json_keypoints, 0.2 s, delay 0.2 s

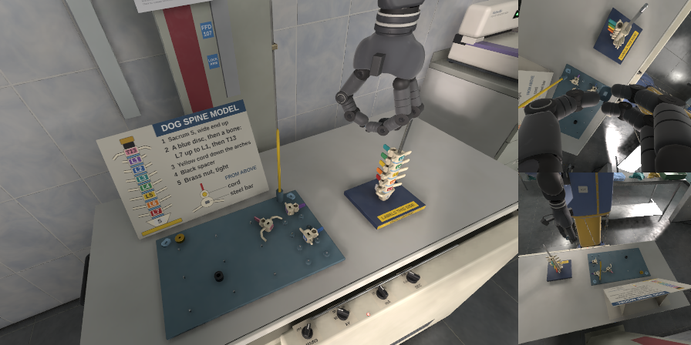R 580 -198 315, 0 1 -100, -92 -38 0, 9, tips 0 -19 159, 15 19 161, -15 6 158. Base. Camera 264 183 616, 69 -27 -67, -44 -89 -9
{"arm": {"points": [580.2, -199.6, 435.0, 593.3, -192.9, 315.1, 566.9, -203.9, 315.0], "thumb": [0.0, -18.8, 159.2], "index": [15.2, 18.9, 160.9], "middle": [-15.2, 5.7, 158.1]}, "base": [0.0, 0.0, 0.000]}

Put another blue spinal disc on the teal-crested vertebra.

{"arm": {"points": [585.1, -290.1, 449.0, 593.2, -286.0, 328.9, 575.1, -294.4, 329.1], "thumb": [0.0, -14.4, 156.6], "index": [15.2, 11.7, 157.8], "middle": [-15.2, 6.0, 158.0]}}
